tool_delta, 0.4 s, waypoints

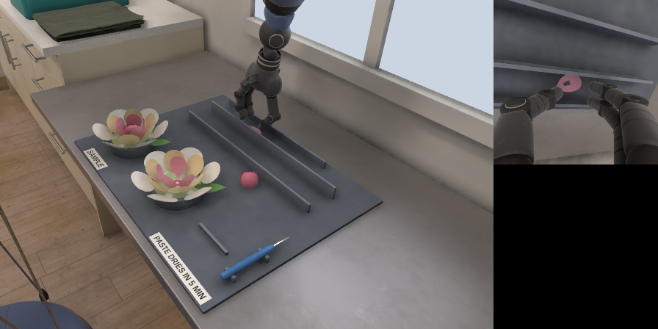R 41 584 1013, -14 98 15, -67 -21 72, 45, tips 0 -35 177, 15 33 178, -15 33 178. Base. Camera 634, 2 60 80, 100 -3 0

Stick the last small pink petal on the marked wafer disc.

R499491509500500500499t500501500i500500500m500500500 B500500500
